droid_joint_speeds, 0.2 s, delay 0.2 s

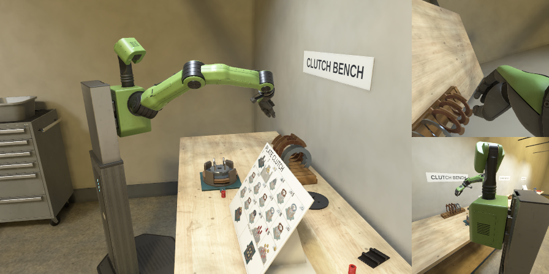R joints -28 124 64 61 56, 554 -495 298, 50 -13 -85, 27 96 2, 13, tips 15 33 124, 24 60 125, 6 61 125, -10 40 66. Torso joints 675. Base. Camera -380 -1483 646, 48 82 -32, 85 -52 -5

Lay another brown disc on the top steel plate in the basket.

[0.00, 0.00, 0.00, 0.00, 0.00, 0.87, 0.000, 0.000, 0.000, 0.000, 0.000, 0.000, 0.000, 0.000, 0.000, 0.000, 0.000, 0.000, 0.000, 0.000, 0.000, 0.38]
